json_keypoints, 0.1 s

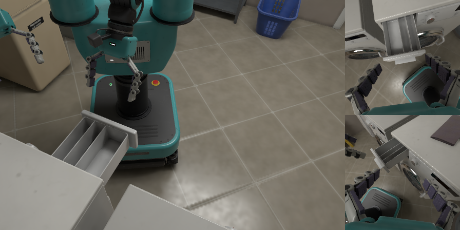R 366 -280 826, 64 37 -68, 24 -93 -28, 116. L 434 -38 801, 44 -24 -87, -49 -87 -1, 116. Camera 935 49 1324, -62 11 -78, 11 99 6
{"right": {"points": [289.7, -324.1, 907.0, 350.0, -216.6, 845.1, 382.7, -342.9, 806.8]}, "left": {"points": [381.6, -9.4, 905.5, 401.0, -97.0, 800.7, 467.3, 21.7, 802.1]}}

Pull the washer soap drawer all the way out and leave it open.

{"done": true}
